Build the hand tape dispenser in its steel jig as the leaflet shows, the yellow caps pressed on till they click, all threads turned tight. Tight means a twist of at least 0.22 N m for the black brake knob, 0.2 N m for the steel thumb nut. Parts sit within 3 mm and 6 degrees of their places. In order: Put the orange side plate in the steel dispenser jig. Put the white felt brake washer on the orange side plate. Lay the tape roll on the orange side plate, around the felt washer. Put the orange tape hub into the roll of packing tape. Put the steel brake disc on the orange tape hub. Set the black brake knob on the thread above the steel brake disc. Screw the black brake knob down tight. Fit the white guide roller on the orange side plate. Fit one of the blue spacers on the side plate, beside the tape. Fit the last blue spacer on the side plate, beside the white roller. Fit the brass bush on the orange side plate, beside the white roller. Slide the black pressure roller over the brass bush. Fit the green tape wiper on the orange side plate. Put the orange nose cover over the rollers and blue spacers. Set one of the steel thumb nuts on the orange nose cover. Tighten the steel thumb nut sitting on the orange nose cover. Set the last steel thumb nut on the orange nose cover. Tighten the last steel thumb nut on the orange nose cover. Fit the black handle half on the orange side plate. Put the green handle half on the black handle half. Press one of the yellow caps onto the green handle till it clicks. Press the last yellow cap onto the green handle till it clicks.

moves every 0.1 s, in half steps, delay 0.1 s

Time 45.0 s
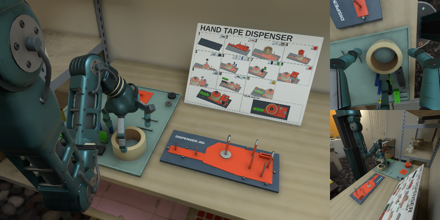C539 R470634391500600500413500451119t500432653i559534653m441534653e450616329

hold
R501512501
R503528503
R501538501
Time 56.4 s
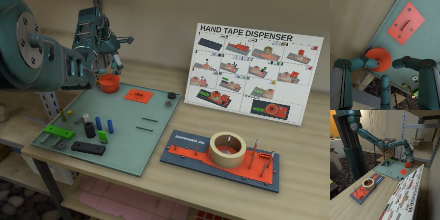C539 R444629473501600499480499402037t500473637i523513636m477513636e444577391

R493478510501498501500
hold
R501500501
hold
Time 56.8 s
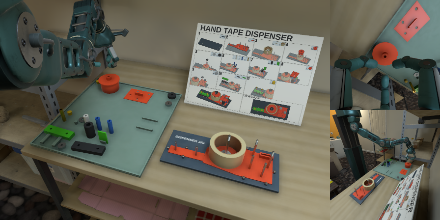C539 R441626475500600500482500402037t500473637i523513636m477513636e443575392

R500504500
hold
hold
hold
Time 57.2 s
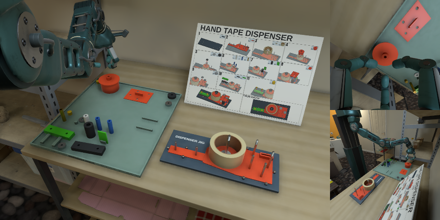C539 R441627475500600500482500402037t500473637i523513636m477513636e443576392

R501504501
R500516500e500520500
R500532500e500538500
R500542500e500546500
R501534501e500536500
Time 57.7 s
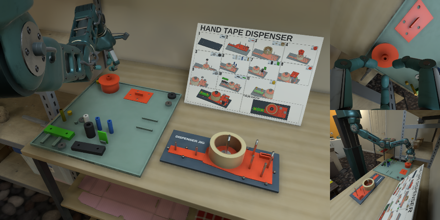C539 R441630474500600500482500402037t500473637i523513636m477513636e443580392

R500520500e501520499
hold
hold
hold
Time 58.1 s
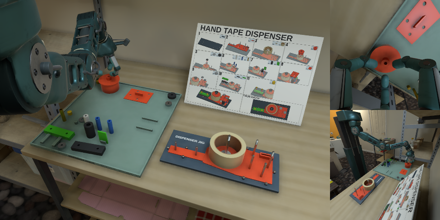C539 R441635475500600500482500402037t500473637i523513636m477513636e443584392

hold
R501510499
R503518497
R503524497
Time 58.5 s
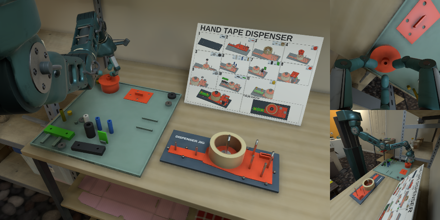C539 R441636475500600500482500402037t500473637i523513636m477513636e443585392

R501524499
R500520500
R500514500
hold
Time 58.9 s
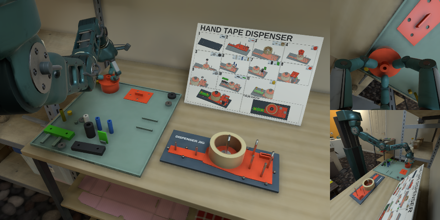C539 R442641474500600500482500402037t500473637i523513636m477513636e444585391

hold
hold
Rt500505500i496498500m504498500
hold
Rm504498500
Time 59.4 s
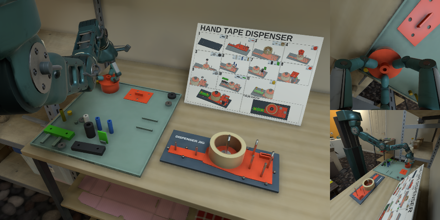C539 R442641474500600500482500402036t500474637i523513636m477513636e444585391

Rt500503500i496498500m504498500
Rt500503500i496498500m504498500
Rt500503500i496498500m504498500
Rt500504500i496498500m504498500
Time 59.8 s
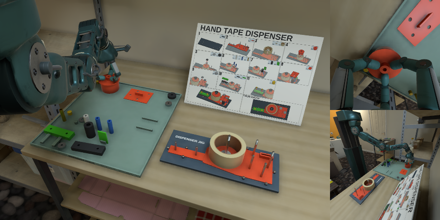C539 R442641474500600500482500402025t500479637i518510636m482510636e444585391

Rt500504500i496498500m504498500
Rt500504500i496498500m504498500
Rt500501498i497499498m503498498
Rt500506495i491495493m509495493
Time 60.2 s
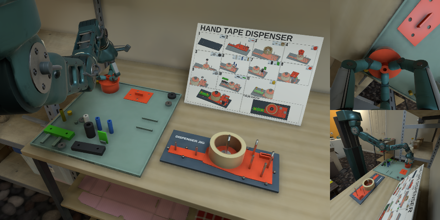C539 R442641474500600500482500402017t500482637i515508637m485508637e444585391

Rt500510492i486492488m515492488
R500492500t500512492i485491488m516491487
R500476500m515491488
R503456497
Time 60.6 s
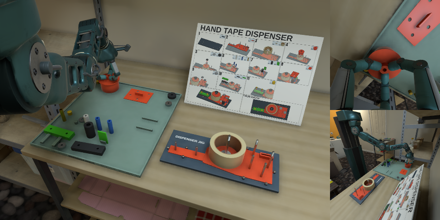C539 R442640474500600500482500402016t500483636i514508636m486508636e444585391

R510438490500502500500
R525422476500506500500
R542412463500510500500
R562418449500514500500
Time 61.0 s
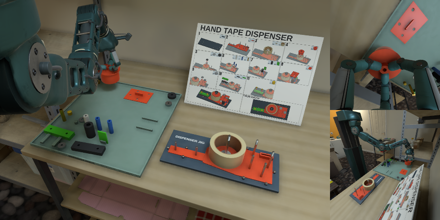C539 R445626471500600501479501402016t500483636i514508636m486508636e445587391

R578436436500518500500
R589460425497520500500
R596482418497524500500
R596496416497526500500
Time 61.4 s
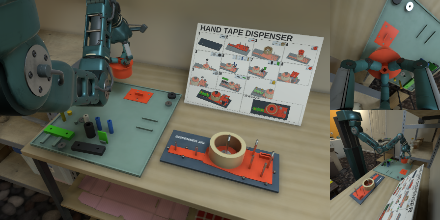C539 R465614455500600501464501407016t500483636i514508636m486508636e454595384

R594500413497528500500
R591500410497528500500
R591500407497530500500
R591502407497532500500
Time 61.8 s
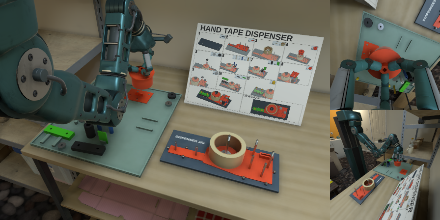C539 R481614439500600501448501415016t500483636i514508636m486508636e461601378

R591502407497534500500
R590500406499536499500
R588500407499536499500
R590500408497538500500
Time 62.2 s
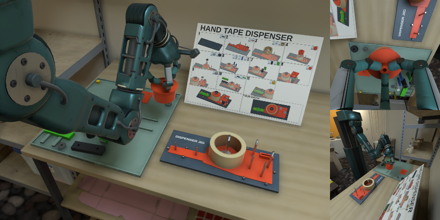C539 R503614416500600501426501432016t500483636i514508636m486508636e472608366

R592502409497540500500
R594500413499540499500
R595500414500538500500
R594500421500538500500
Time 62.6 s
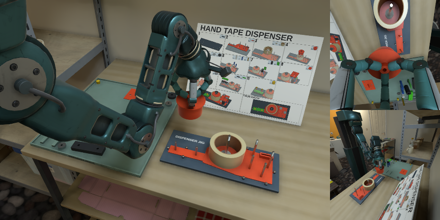C539 R520614400500600501412500453016t500483636i514508636m486508636e479609360

R588500430499536499500
R578498439499530499500
R565498452499524499500
R549502467499516499500
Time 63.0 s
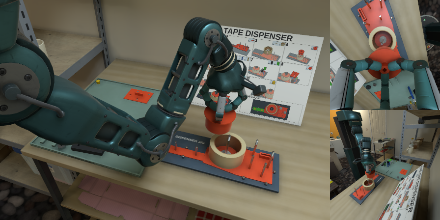C539 R538614385500600501403500476016t500483636i514508636m486508636e488608354

R534504481499510499500
R521506491499506499500
R509506497
hold
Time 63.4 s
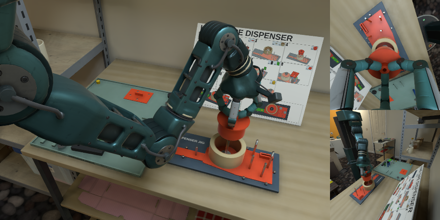C539 R545615381500600500401500483016t500483636i514508636m486508636e492607352

R499502501
hold
hold
Rt500511493i485490487
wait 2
R499508501499500501500
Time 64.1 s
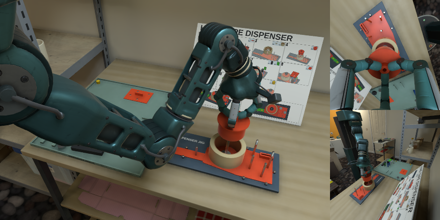C539 R545616381500600500401500483016t500483636i514508636m486508636e492607351

R499518501497500500500
R497524500497500500500
R499524499
R500532500
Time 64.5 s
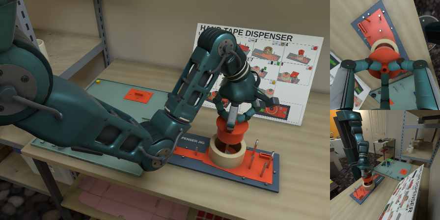C539 R544620382500600498401500483016t500483636i514508636m486508636e490609350

R500538500
R500536500
R500528500
R500530500
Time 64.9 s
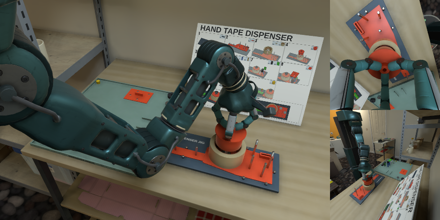C539 R544627382500600498401500483016t500483636i514508635m486508636e487611349

R500536500
R500540500
R500540500
R500530500
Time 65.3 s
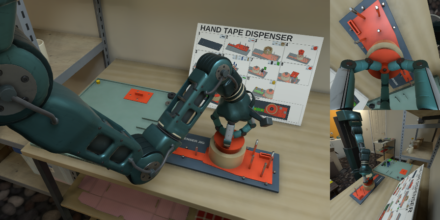C539 R544635382500600498401499483016t500483636i514508635m486508636e484613346

R499520499
R500510500
hold
hold
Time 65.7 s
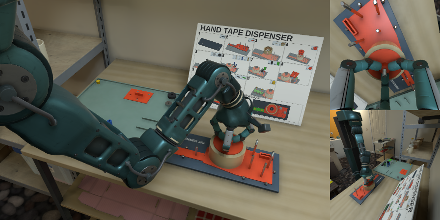C539 R544639382500600498401500483016t500483636i514508635m486508636e482615345

Rt500508495i488492491m511493492
Rt500503498i496497497m504497497
Rt500499500i501500500m499500500
Rt500498500
Rt500498500i502501500m498501500
Rt500498500i502501500m498501500
Rt500494500i505503500m494503500
Ri506503500m494504500
hold
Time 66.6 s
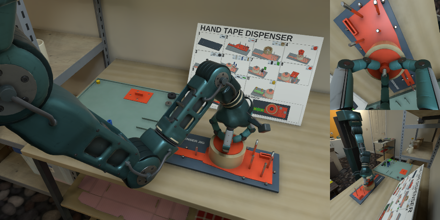C539 R544639382500600498401500483026t500477636i518510636m482510636e482615345

Ri503502501
Rm499501501
hold
hold
R493486504t500499501i501501500m499501500
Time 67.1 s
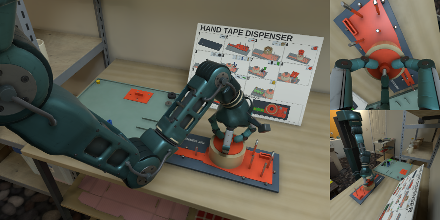C539 R544639382500600498401500483034t500475636i522513637m478513637e482615345

R483474511500498500500
R461476526500494500500t500499500
R440486544500492500500
R417494558500490500500
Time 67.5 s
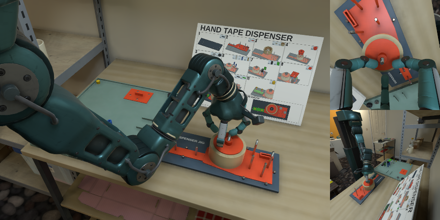C539 R539635385500600498402500480036t500474637i523513637m477513637e482614346

R401498567500488500500
R391500569501486501500
R386500566501484501500
R383502560500484503500
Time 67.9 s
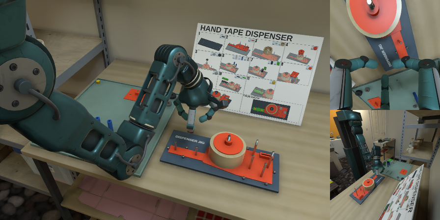C539 R517634399501600499404500471036t500473636i523513637m477513637e472616351

R383500557500484503500
R380500554501484501500
R376500550501484501500
R375500546501484501500
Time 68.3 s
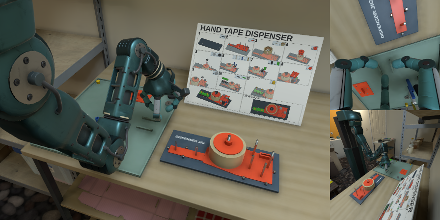C539 R492634411501600499408500460036t500473636i523513637m477513637e461617355

R375500540501484501500
R373500536500484500500
R372500531499484501500
R371500527500484503500
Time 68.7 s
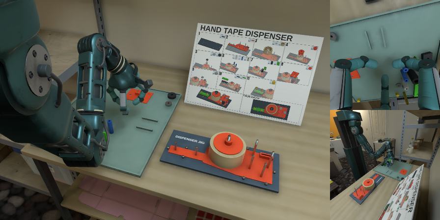C539 R465634420501600500414501450036t500473636i523513637m477513637e450616358

R372500523501484501500
R378500517501486501500
R388500510500488503500
R406504509500490503500
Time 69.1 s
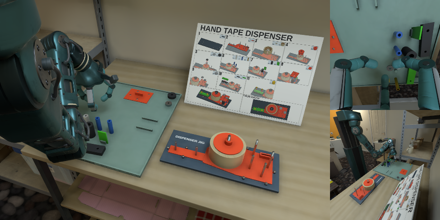C539 R438634424501600500420501440036t500473636i523513637m477513637e439614361

R426510507501492501500
R457520505501494501500
R483526502
R497522500
